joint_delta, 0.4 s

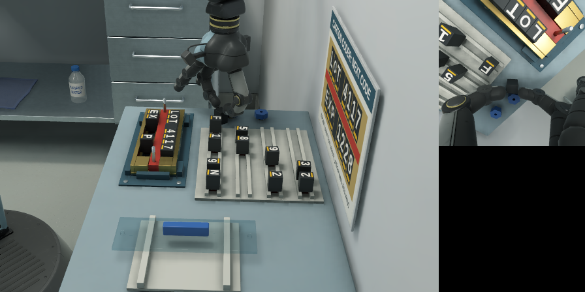R joints -59 59 -37 98 -130 -41 9, 642 369 33, 0 -1 -100, -97 24 -1, 22, tips 0 -23 158, 30 124 157, 0 22 161, -30 124 157. Torso joints 628. Base. Camera 1296 -446 572, -54 66 -52, 77 64 2

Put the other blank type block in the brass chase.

R502503503500504505496500t500500500i500500500m500500500r500499501 B500500500
